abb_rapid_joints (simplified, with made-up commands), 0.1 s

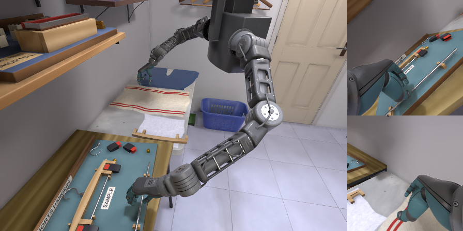R joints 26 69 -51 130 31 -54 79, 455 -207 952, 4 34 -94, 99 -12 0, 29, tips 15 17 125, 15 77 125, 6 44 74, -10 40 66. L joints 15 58 -17 61 111 -43 -71, 563 570 865, 26 -7 -96, -86 44 -26, 18, tips 15 -30 124, 21 -63 125, 4 -63 125, -12 -64 122. Torso joints 416. Base. Camera 568 982 1500, -22 -80 -56, -97 24 4
T_ROB_R: MoveAbsJ [26.4,69.4,-51.3,130.0,31.4,-54.0,79.1], v10, fine, tool0;
T_ROB_R: g_MoveTo 29.0;
T_ROB_R: Set_thumb [14.7,16.5,124.6];
T_ROB_R: Set_index [14.7,77.2,125.3];
T_ROB_R: Set_middle [6.4,43.8,74.1];
T_ROB_R: Set_ring [-10.1,40.5,66.1];
T_ROB_L: MoveAbsJ [14.8,58.2,-16.6,61.1,110.9,-43.2,-71.2], v10, fine, tool0;
T_ROB_L: g_MoveTo 17.8;
T_ROB_L: Set_thumb [14.8,-30.4,124.3];
T_ROB_L: Set_index [20.9,-63.0,124.9];
T_ROB_L: Set_middle [3.7,-63.2,125.2];
T_ROB_L: Set_ring [-12.3,-64.2,121.8];
Set_torso [415.6];
Set_base [0.0,0.0,0.0];

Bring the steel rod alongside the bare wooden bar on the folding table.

T_ROB_R: g_MoveTo 29.1;
T_ROB_R: Set_thumb [14.6,16.2,124.8];
T_ROB_R: Set_index [14.9,77.7,125.9];
T_ROB_R: Set_middle [6.3,43.9,74.1];
T_ROB_R: Set_ring [-10.1,40.7,66.1];
T_ROB_L: MoveAbsJ [14.9,58.0,-16.7,60.8,110.8,-43.1,-71.4], v20, fine, tool0;
T_ROB_L: g_MoveTo 18.1;
T_ROB_L: Set_thumb [15.1,-30.0,124.5];
T_ROB_L: Set_index [20.9,-63.8,125.4];
T_ROB_L: Set_middle [3.7,-63.3,125.5];
T_ROB_L: Set_ring [-12.4,-64.2,121.9];
